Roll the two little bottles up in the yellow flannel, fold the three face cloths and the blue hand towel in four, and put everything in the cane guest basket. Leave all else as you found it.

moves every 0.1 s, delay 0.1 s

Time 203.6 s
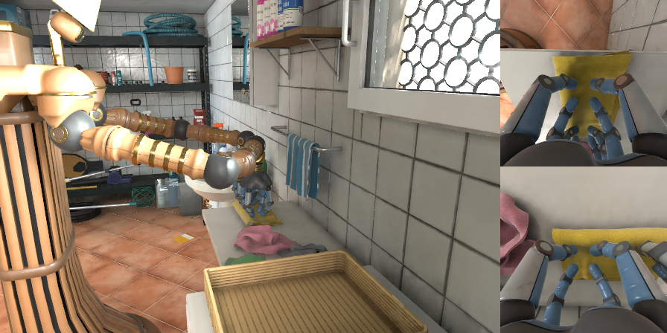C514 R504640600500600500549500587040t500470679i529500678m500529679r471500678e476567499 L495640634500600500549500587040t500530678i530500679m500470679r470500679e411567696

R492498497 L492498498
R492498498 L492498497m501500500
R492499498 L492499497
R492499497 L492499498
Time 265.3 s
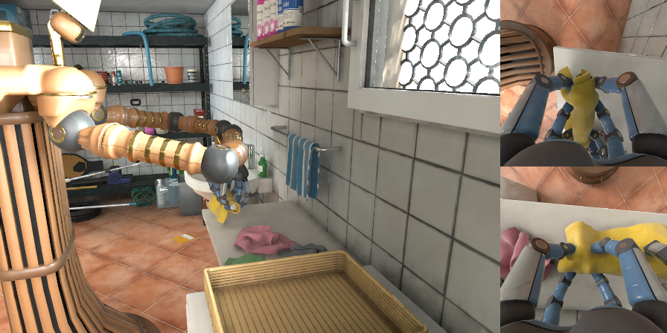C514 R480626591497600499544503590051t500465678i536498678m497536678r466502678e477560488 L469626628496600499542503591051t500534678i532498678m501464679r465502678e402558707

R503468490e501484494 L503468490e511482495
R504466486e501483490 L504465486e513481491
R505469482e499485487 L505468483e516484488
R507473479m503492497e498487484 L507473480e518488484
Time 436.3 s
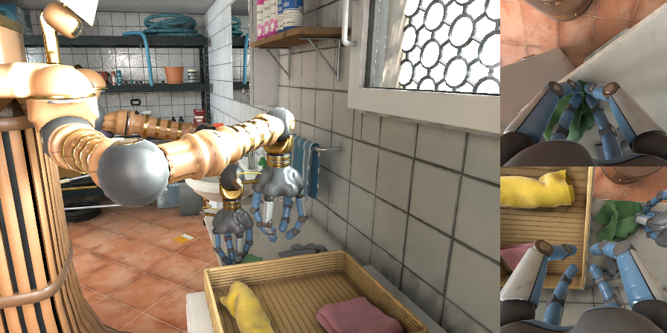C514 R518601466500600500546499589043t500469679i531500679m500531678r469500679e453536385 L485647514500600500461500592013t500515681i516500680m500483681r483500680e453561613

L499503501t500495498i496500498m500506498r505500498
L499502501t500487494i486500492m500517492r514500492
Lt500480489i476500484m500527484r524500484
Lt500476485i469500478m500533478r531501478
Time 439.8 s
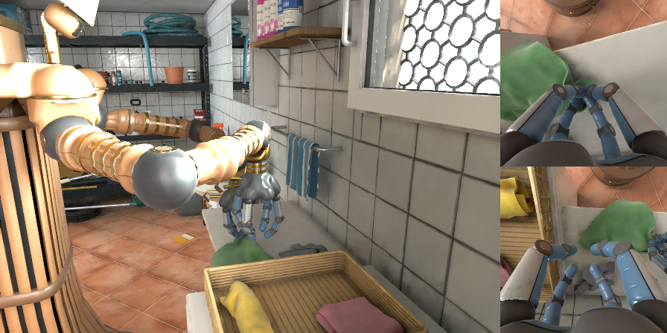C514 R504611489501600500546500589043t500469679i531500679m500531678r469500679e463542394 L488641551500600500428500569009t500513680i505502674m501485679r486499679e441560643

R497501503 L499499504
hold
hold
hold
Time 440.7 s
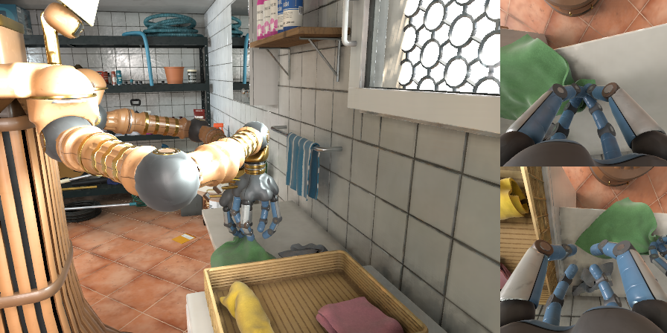C514 R503612491500600501546499589043t500469679i531500679m500531678r469500679e463542394 L487641553500600501426499567009t500513680i505502674m501485679r486499679e440560645

hold
hold
R498499503 L500499503499500499500
R496500505 L501500507
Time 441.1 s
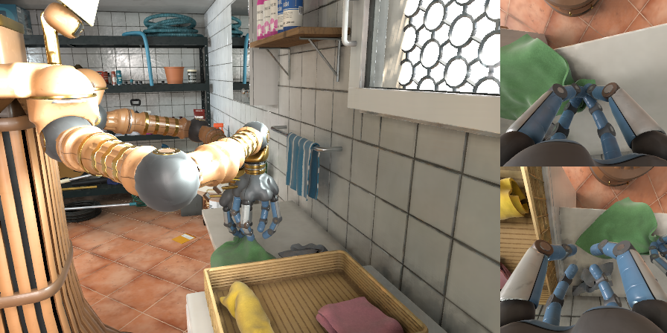C514 R503612491500600501546499589043t500469679i531500679m500531678r469500679e464542394 L488641553500600501426500567009t500513680i505502674m501485679r486499679e440560645

R494501508 L503500512500501500500
R493502510 L505500514
R493503512e508501509 L506500516500501500500
R492503513e508500508 L507500518500502500500
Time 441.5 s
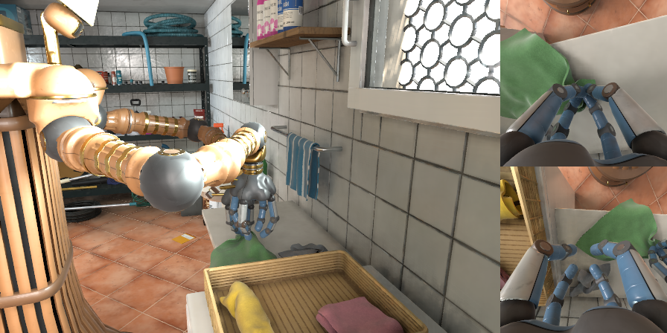C514 R501613495500600500546499589043t500469679i531500679m500531678r469500679e466543397 L490642559500600500427500568009t500513680i505502674m501485679r486499679e438560649

R491503514 L507499519500502500500e495496509
R491503514 L506499518500502500500
R492503514500501500500 L507499518
R492505514500502500500 L507500518500502500500
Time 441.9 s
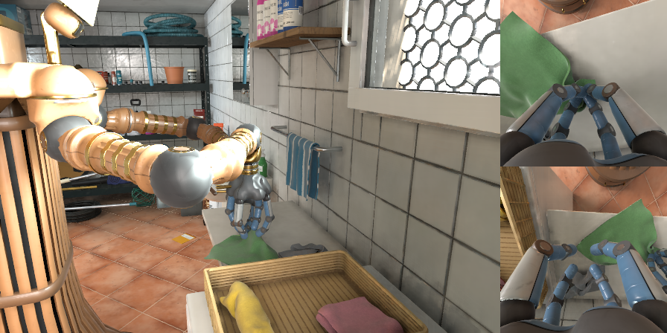C514 R498615501500600500547500588043t500469679i531500679m500531678r469500679e469544401 L493642567500600500429500570009t500513680i505502674m501485679r486499679e435558653

R492504514500504500500 L508499518500503499500
R491504514500507500500 L507499518500503499500
R491504514500508500500 L506499519500503500500
R491504515501508500500 L507498518500504500500
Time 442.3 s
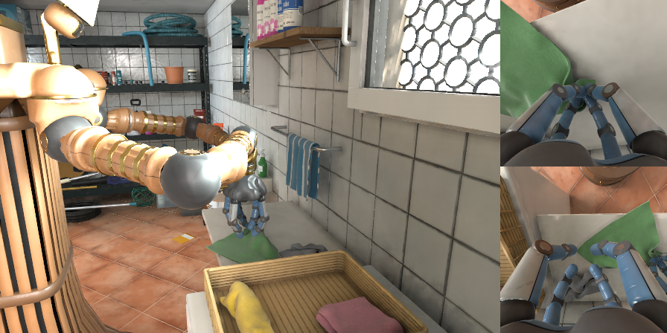C514 R495617506500600500553500585043t500469679i531500679m500531678r469500679e472545404 L497642574500600500432500573009t500513680i505502674m501485679r486499679e433558655

R491504515501508500500 L507499518501504500500
R492504514500507500500 L507499518501503500500e497495505
R493504513500506500500 L506499516500503500500
R494503511500506500500 L504499513500503500500
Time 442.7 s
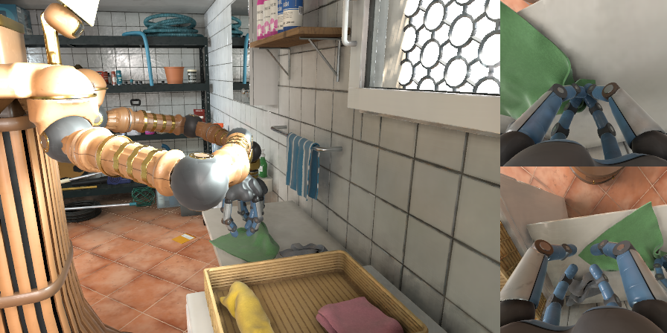C514 R492619512500600500563500578043t500469679i531500679m500531678r469500679e475548409 L500641582500600501436499577009t500513680i505501674m501485679r486499679e431557658

R495502508500505500500 L502500509
R496501506 L502499506500501499500
R497500503500501500500 L501499503
hold
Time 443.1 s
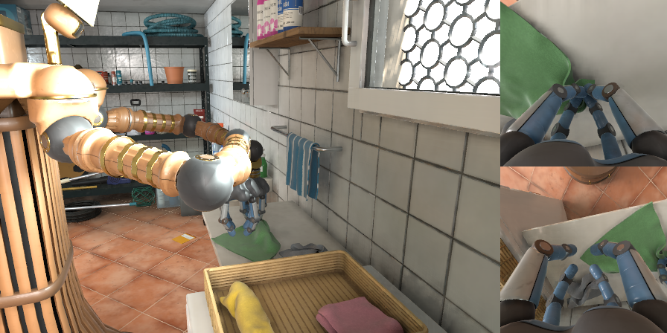C514 R490620516500600500567500574043t500469679i531500679m500531678r469500679e477549412 L502642585500600500438500579009t500513680i505501674m501485679r486500679e430556660

hold
R497500506500497500500e504498505
R494501512500494500500
R492503517500492500500
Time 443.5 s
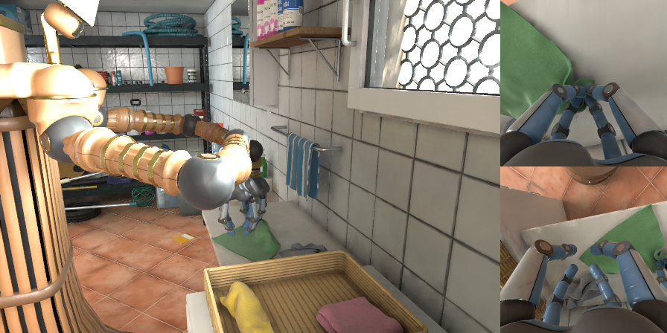C514 R490621517500600500565500576043t500469679i531500679m500531678r469500679e477549413 L502641585501600501438500579009t500513680i505501674m501485679r486500679e430556660

R490505522500490500500
R488507526500487500500
R487508528500486500500
R488509528500486499500e513504528
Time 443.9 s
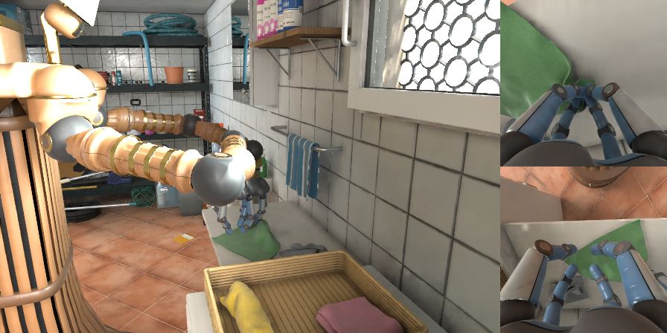C514 R485624527500600500551500586043t500469679i531500679m500531678r469500679e482551422 L502642585501600501438500579008t500513680i505501674m501485679r486500679e430556660

R488510528501485499500e512502529
R487510527501485500500
R487510527500486500500
R488511527500488500500
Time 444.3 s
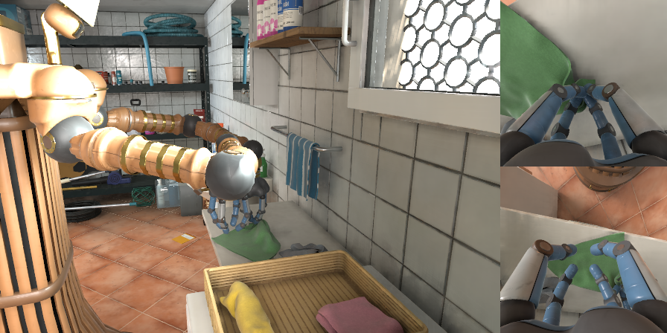C514 R480628539500600500531500595043t500469679i531500679m500531678r469500679e488552434 L502642585501600501438500579008t500513680i505501674m501485679r486500679e430556660

R488513526501490500500
R488514526501492500500
R489514524500493499500e505508528
R490513521500495499500e504506525
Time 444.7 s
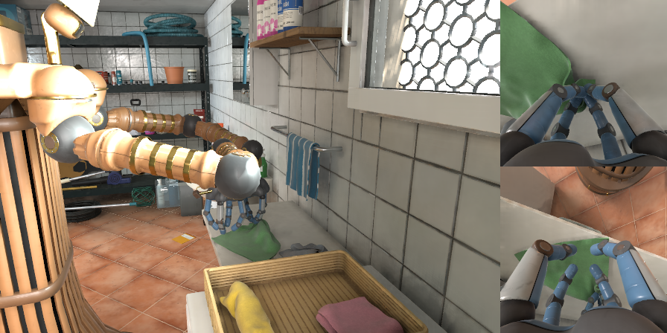C514 R475635552500600500515500599043t500469679i531500679m500531678r469500679e491557450 L502642585501600501438500579008t500513680i505501674m501485679r486500679e430556660

R491512518501496500500e502508519
R493509513501496500500e501507514
R496505508
R498502503 L499499500
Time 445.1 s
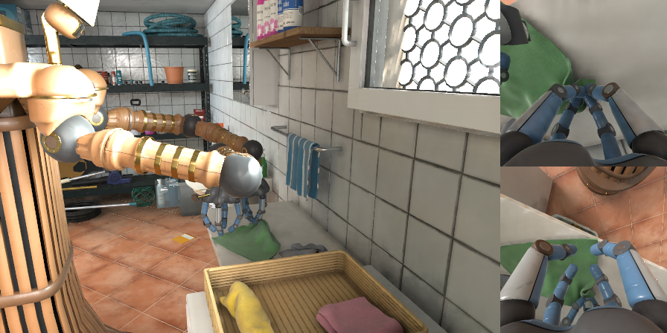C514 R472640558500600500510500600043t500469679i531500679m500531678r469500679e492559457 L502642585501600500438500579008t500513680i505501674m501485679r486500679e430556660

hold
R499499500
R499499500500499500500
hold
hold
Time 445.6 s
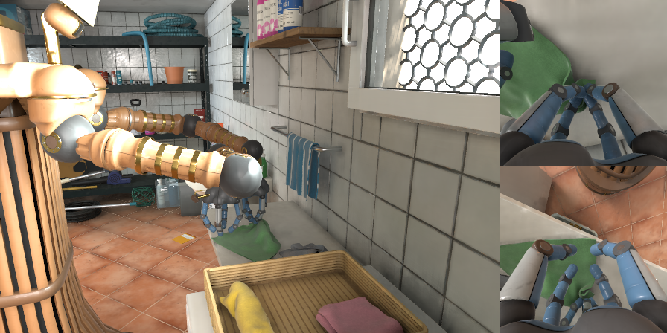C514 R472640559500600500509500600043t500469679i531500679m500531678r469500679e492559457 L502642585501600500438500579008t500513680i505501674m501485679r486500679e430556660

hold
hold
hold
R500500499
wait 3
R499500499
R499502499
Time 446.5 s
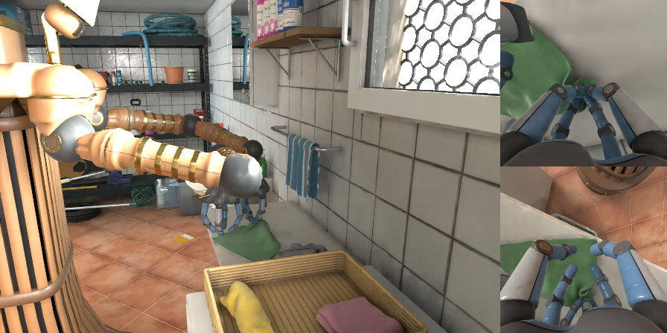C514 R473640559500600500509500600043t500469679i531500679m500531678r469500679e492559457 L502642585501600500438500579008t500513680i505501674m501485679r486500679e430556660

R500504500
R500506500
R499507500
R499507500
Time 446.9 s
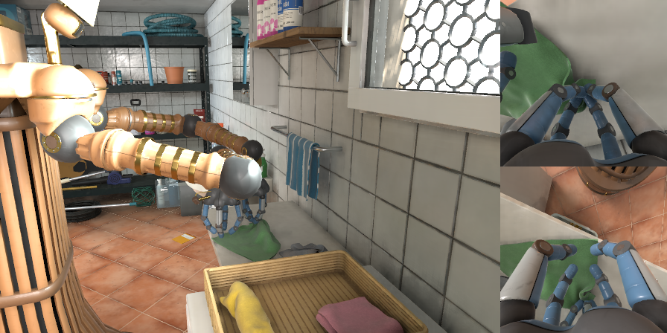C514 R473642559500600500509500600043t500469679i531500679m500531678r469500679e492561457 L502642585501600500438500579008t500514680i505501674m501485679r486500679e430556660

R500507500
R500507500
R499506500
R499505500
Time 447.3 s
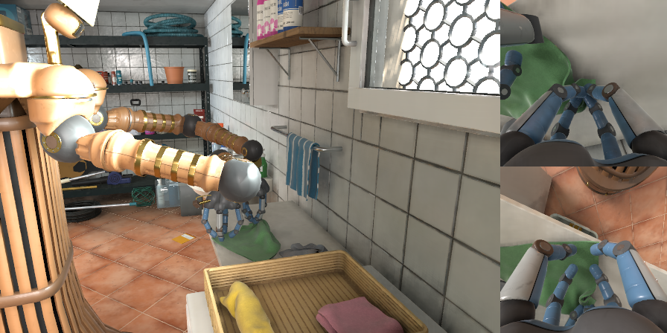C514 R473646559500600500509500600043t500469679i531500679m500531678r469500679e491563457 L502642585501600500438500579008t500514680i505502674m501486679r486500679e430556660

R499504500
hold
R499501500
hold
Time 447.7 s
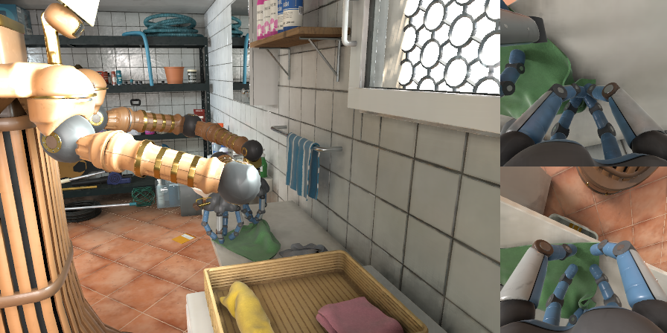C514 R473647559500600500509500600043t500469679i531500679m500531678r469500679e491564457 L502642585501600500438500579008t500514680i505502674m501486679r486500679e430556660

hold
Rt500503500i498500501m500498501r502500501
Rt500505500i496500501m500496501r504500501
R499502499t500505500i495500500m500496500r505500500
R499503499t500505500i494500500m500494500r506500500
Rt500505500i494500500m500494500r506500500
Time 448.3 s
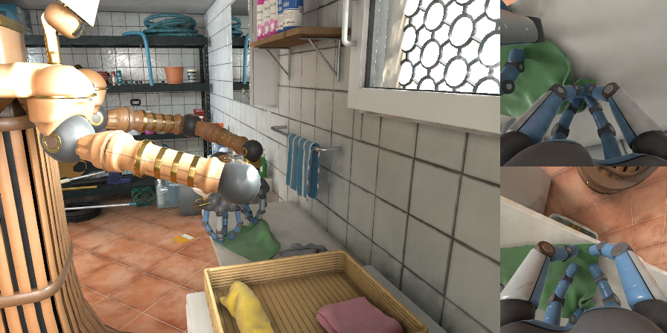C514 R473647559500600501509499600035t500474679i527500679m500528679r473500679e491564457 L502642585501600500438500579008t500514680i505502674m501486679r486500679e430556660

Rt500505500i495500500m500495500r505500500
R499503499t500505500i494500500m500494500r506500500 L499499500
Rt500505500i495500500m500495500r505500500
Rt500505500i495500500m500495500r505500500
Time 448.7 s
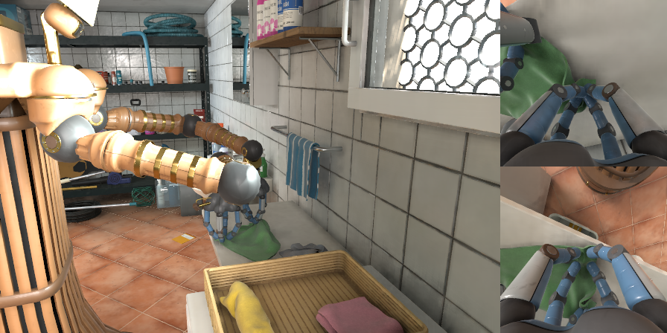C514 R473647559500600501509499600022t500480679i520500679m500521679r480500679e491564457 L502642585501600500438500579008t500514680i505502674m501486679r486500679e430556660

Rt500506500i495500500m500494500r506500500
Rt500506500i494500500m500494500r501499500
Rt500507499i493500499m500493499
Rt500503498i496500498m500496498r504499498
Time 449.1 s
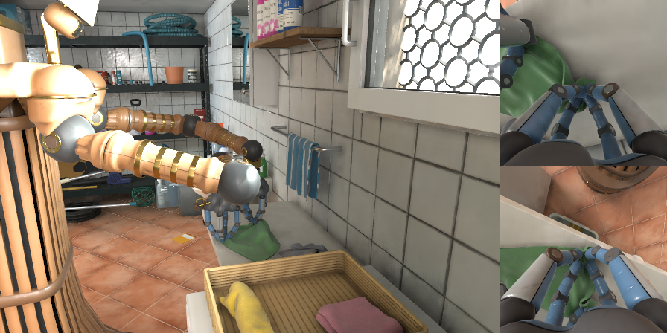C514 R473647559500600501509499600014t500484680i517500680m500517680r482501680e491563457 L502642585501600500438500579008t500514680i505502674m501486679r486500679e430556660

R499503499t500511494i485500492m500485492r516499493
Rt500518489i475500484m500475484r527499485
Rt500523486i468500479m500468479r533499480
R499502499r531499480
L499499500500500500500
hold
R498502499 L500499500
hold
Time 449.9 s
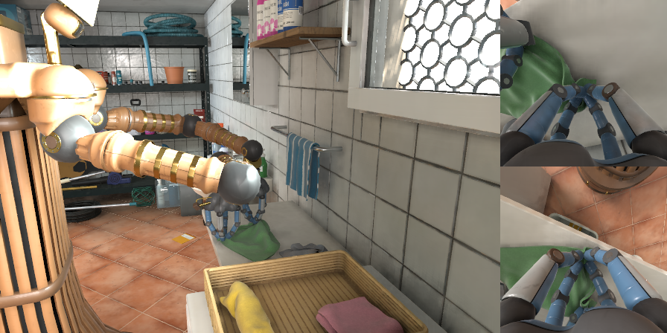C514 R473647559500600501509499600009t500487679i514500679m500515679r485501679e491563457 L502642585500600500439500579008t500514680i505502675m502486679r486500679e430556660

hold
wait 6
R499501499 L499499501500503500500
R499498499500499500500 L500498502500506500500
R499495498500497500500 L500497503500508500500
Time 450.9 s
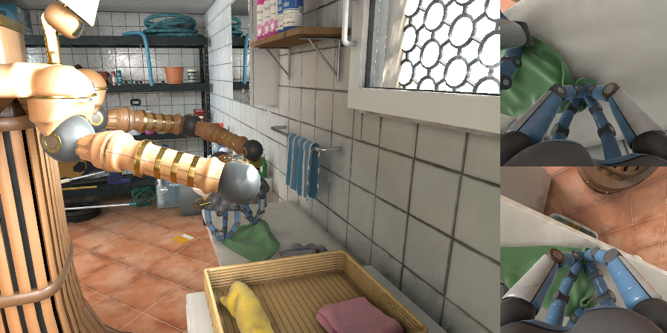C514 R473646559500600501508499600009t500487679i514500679m500514679r485501679e491563457 L502641586500600500442500582008t500513680i505501675m502486679r486500679e430556660

R499492498500496500500 L499495504500511500500
R499488498500495500500 L498493505500514500500
R499486498500495500500 L498491506501515500500e499491503
R499485498499495500500 L498490507501515499500e499491503
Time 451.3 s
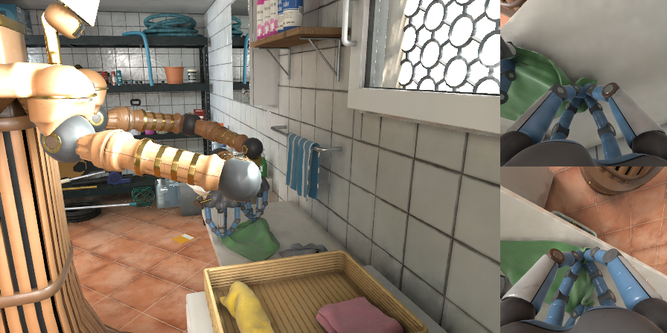C514 R473642558501600501501499600009t500487679i514500679m500514679r485500679e492560456 L502639588500600500460500591008t500513680i505501675m501486679r486500679e429554662

R500485498499495500500 L498489508500515500500e497491505
R501484498500494501500 L497489509500515500500r527498481
R501483498500494501500 L497488509500514500500
R501483498500493500500 L496486509500509500500
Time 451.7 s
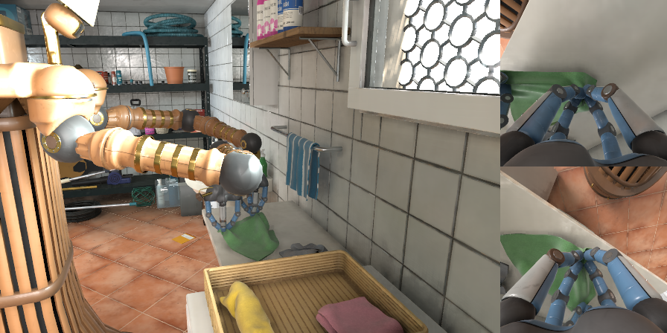C514 R474635557500600501492499600008t500487679i514500679m500514679r485500679e492556455 L501634592500600500482500598004t500511679i505499674m503487679r488502678e427550665

R501482499500491500500 L495485510500502500500
R501484499499492500500e502488502 L494487509500497500500t500495500i509501505m497500500r498498501
R500492499499496500500e501493503 L497493505
Re501497501 L499498502501498500500t500493499r498499501
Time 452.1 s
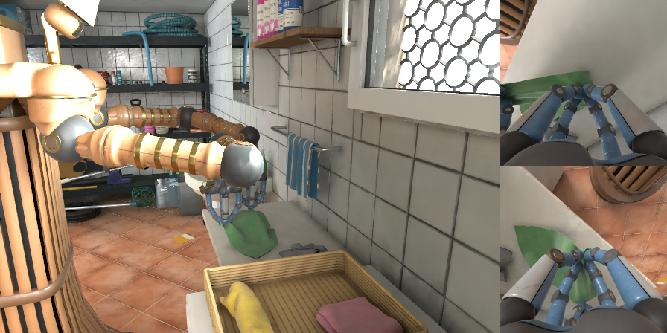C514 R475629557500600500482500598008t500487679i514500679m500514679r485500679e493551455 L499629595501600500482500598007t500511681i507499675m501484680r487500679e424547668

Lt500490499
L499499499t500487495i495502498m500512494r510501495
L499499499t500485489i485502492m500519489r518501490
Lt500494493i493502497m500509496r509501496
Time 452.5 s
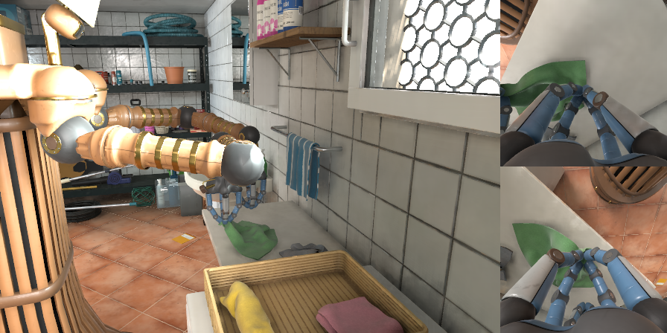C514 R475629557500600500482500598008t500487679i514500679m500514679r485500679e493551455 L499629595500600500481500598000t500507681i511498677m500488678r488499678e424547667

R499500499 Lt500495496i496502499m500505498r505501498
Lt500495497i498501499
L498500500t500498497i500500499m500502498r502500498
L497501500t500510499i511500501m500491500r492500500
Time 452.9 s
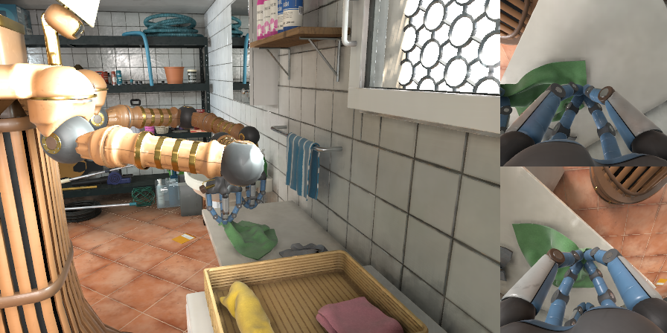C514 R475629557500600500482500598008t500487679i514500679m500514679r485500679e493551455 L499630595500600500481500598002t500509681i511499678m499488679r488500679e424548667

L496503499500499500500t500521499i521500501m500481500r481500500
L495505498t500522500i522500502m500479501r480500501
L494506499500498500500t500515499i515500501
L493506499
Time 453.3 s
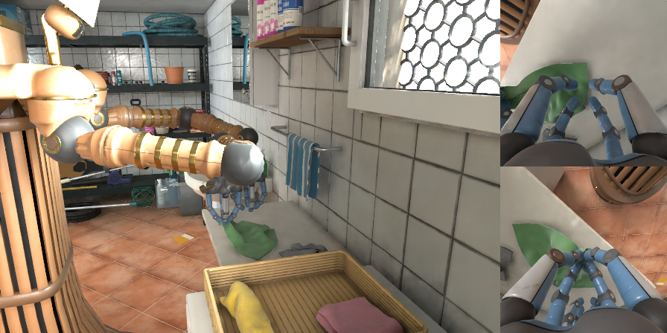C514 R475629557500600500482500598008t500487679i514500679m500514679r485500679e493551455 L497632595500600500480500598041t500531680i531499679m499470679r471500679e424549668

L493507499500498500500i502500500
L494508498500498500500
L495508498500498500500i499501500m501500500
L495507499
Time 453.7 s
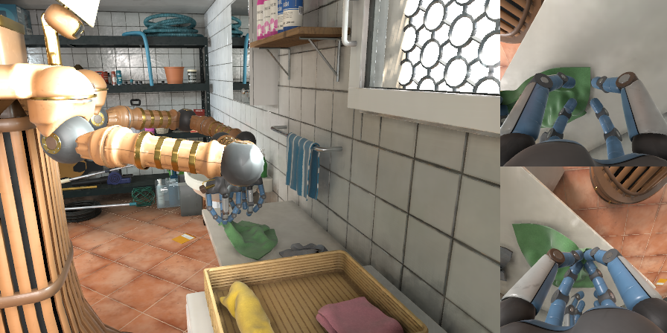C514 R475629557500600500482500598008t500487679i514500679m500514679r485500679e493551455 L495636594500600500476500597049t500534679i534500679m500466679r466500679e423552668

L495507499500499500500
L495508498500498500500
L496508498
L497508499
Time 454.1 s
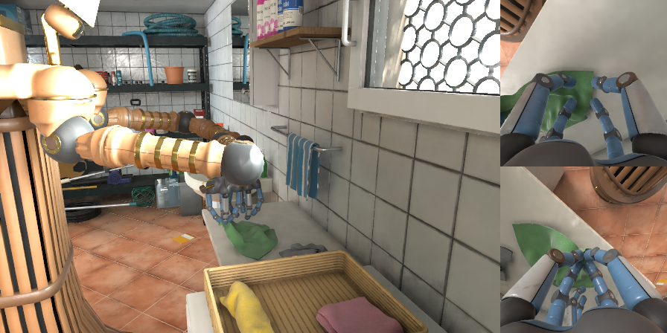C514 R475629557500600500482500598008t500487679i514500679m500514679r485500679e493551455 L493639594500600500474500597049t500534679i534500679m500466679r466500679e422554669

L497508499e500505499
L496509499e501502499
L497508499e501505498
L498508499e501506498
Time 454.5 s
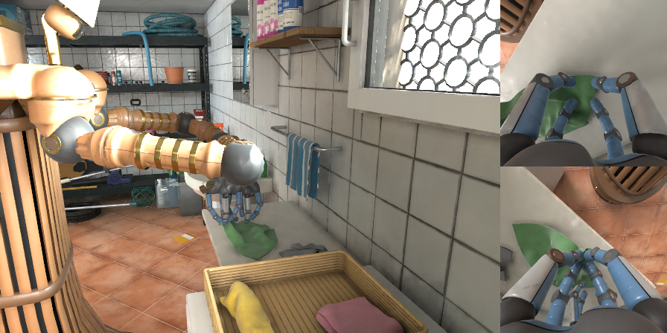C514 R475629557500600500482500598008t500487679i514500679m500514679r485500679e493551455 L492643594500600500474500597049t500534679i534500679m500466679r466500679e422555669

L498508499
L499507499
R499499500 L500504500
L499503500
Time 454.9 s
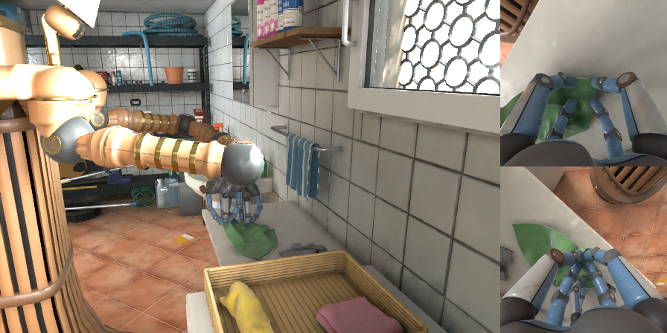C514 R475629557500600500482500598008t500487679i514500679m500514679r485500679e493551455 L492647594500600500474500597049t500534679i534500679m500466679r466500679e422557668

L499502500
hold
hold
Lt500497500i497500500m500504500r504500500
L499501499t500496500i495500500m500506500r505500500
